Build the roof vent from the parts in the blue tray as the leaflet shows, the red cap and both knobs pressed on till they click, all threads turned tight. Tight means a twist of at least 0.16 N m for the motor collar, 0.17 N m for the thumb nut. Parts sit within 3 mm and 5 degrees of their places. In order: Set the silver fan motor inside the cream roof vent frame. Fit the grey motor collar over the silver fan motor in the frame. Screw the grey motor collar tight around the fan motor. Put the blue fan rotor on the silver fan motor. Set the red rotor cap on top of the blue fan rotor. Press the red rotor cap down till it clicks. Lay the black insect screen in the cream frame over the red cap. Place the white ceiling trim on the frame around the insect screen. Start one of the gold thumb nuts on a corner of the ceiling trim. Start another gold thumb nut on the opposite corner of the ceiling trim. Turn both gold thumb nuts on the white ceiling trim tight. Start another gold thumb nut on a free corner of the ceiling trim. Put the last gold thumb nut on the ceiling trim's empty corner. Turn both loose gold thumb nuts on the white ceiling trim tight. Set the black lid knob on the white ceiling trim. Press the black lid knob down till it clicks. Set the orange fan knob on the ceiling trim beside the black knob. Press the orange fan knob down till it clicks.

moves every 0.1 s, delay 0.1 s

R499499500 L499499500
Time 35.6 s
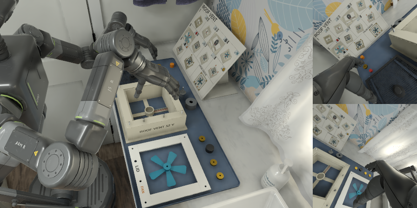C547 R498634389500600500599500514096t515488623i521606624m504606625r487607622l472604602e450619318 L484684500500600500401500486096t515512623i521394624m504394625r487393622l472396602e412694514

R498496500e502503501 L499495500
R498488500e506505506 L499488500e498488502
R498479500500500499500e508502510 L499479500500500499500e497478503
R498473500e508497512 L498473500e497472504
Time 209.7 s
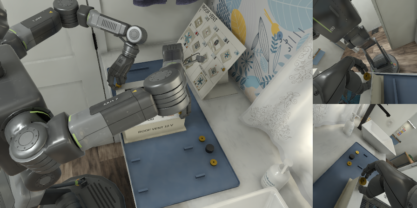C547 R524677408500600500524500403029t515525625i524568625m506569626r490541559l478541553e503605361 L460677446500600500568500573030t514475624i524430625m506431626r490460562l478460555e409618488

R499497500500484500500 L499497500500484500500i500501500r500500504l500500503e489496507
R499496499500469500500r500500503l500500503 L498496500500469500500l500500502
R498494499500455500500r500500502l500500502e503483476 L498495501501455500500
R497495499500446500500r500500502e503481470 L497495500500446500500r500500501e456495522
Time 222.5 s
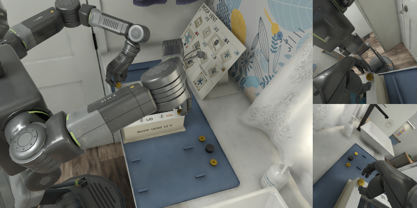C547 R523670408500600500524500403032t515523624i524570626m506571625r490540566l478540559e501599361 L459671446500600500582500557033t515477624i524429626m506429625r490460565l478461560e412616486

R499494500
L500499500
hold
hold
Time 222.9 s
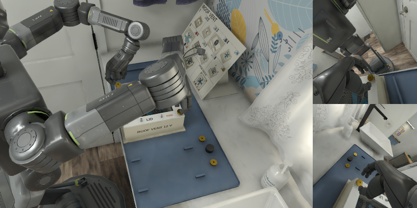C547 R523669409500600500524500403032t515523624i524570626m506570625r490540566l479539559e501599361 L459670446500600499582500557033t515477624i524429626m506429625r490460566l478461560e412615486

hold
B500500499
B500500492
B500500480
B500500466
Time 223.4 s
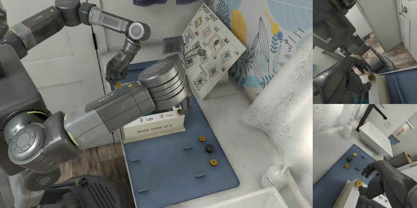C547 R524669405500600500522500402032t515523624i524570626m506570625r490540566l479539559e500599358 L461670445500600499584500555033t515477624i524429626m506429625r490460566l478461560e415615485

B500500453
B500500441
B500501433
B500501429
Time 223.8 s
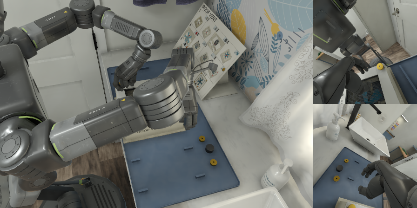C547 R528669382500600500505500400032t515523624i524570626m506570625r490540566l479539559e496599340 L472670432500600499592500540033t515477624i524429626m506429625r490460566l478461560e433615480

B500500428
B500500429
B499500432
B499500440
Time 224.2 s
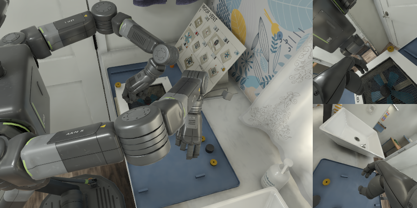C547 R526669354500600500483500401032t515523624i524570626m506570625r490540566l479539559e486598319 L482670414500600500598500519033t515477624i524429626m506429625r490460566l478461560e455615469

B500500450
B500501463
B500500476
hold
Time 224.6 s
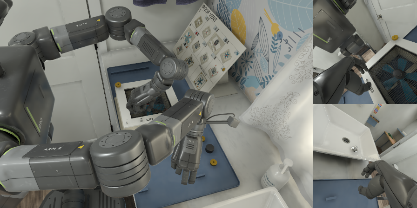C547 R522669338500600500472500404032t515523624i524570626m506570625r490540566l479539559e479599308 L486670403500600500600500508033t515477624i524429626m506429625r490460566l478461560e465615461

hold
hold
hold
hold
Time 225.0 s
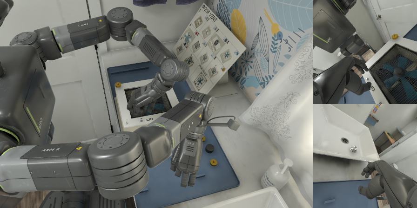C547 R522669338500600500472500404032t515523624i524570626m506570625r490540566l479539559e479599308 L486670403500600499600500507033t515477624i524429626m506429625r490460566l478461560e466615460

hold
L503499499500495500500t500503500i499497500m500497500
L507499499500488500500
L513500498500479500500
L517500497500472500500
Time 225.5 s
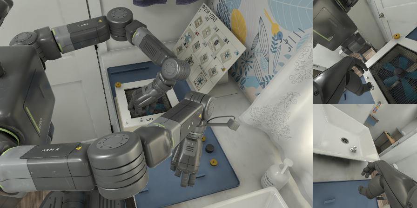C547 R522669337500600500472500404032t515523624i524570626m506570625r490540566l479539559e479599308 L489670402500600500598500518038t515479624i523427626m506427625r490460566l478461560e465616461

L521501496500466500500e497502508
L523501495500463500500e496500509
L524500495500462500500e495499510
L525499495500462499500e495500511
